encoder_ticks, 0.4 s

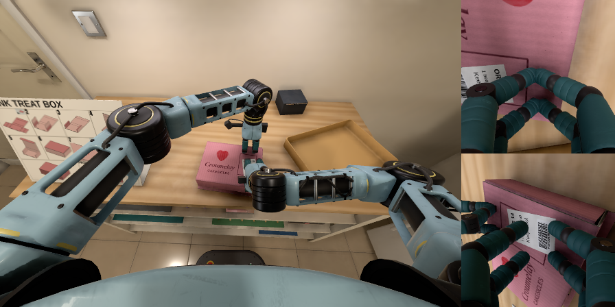R joints 57 37 -87 138 22 -100 -89, 382 -72 80, 61 2 -79, -79 -2 -61, 19, tips 19 -17 131, 19 18 131, -19 18 131, -19 -17 131. L joints 84 -8 -95 50 -86 87 53, 489 -71 69, -13 1 -99, 99 -8 -13, 0, tips 18 2 129, 19 -7 130, -19 -3 130, -19 6 129. Torso joints 726. Base. Head 0 54. Camera 121 -2 557, 58 0 -81, 0 -100 0
2701,2468,1055,3620,2297,908,1037,19,19,-17,131,19,18,131,-19,18,131,-19,-17,131,3003,1959,972,2619,1068,3042,2654,0,18,2,129,19,-7,130,-19,-3,130,-19,6,129,726,0,0,2048,2049,2667

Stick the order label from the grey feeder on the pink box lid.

2701,2447,1056,3593,2292,895,1048,18,19,-17,131,19,17,131,-19,16,132,-19,-18,131,2996,1949,966,2601,1067,3042,2646,0,18,-20,115,19,28,105,-19,30,104,-19,-27,106,725,0,0,2048,2049,2667
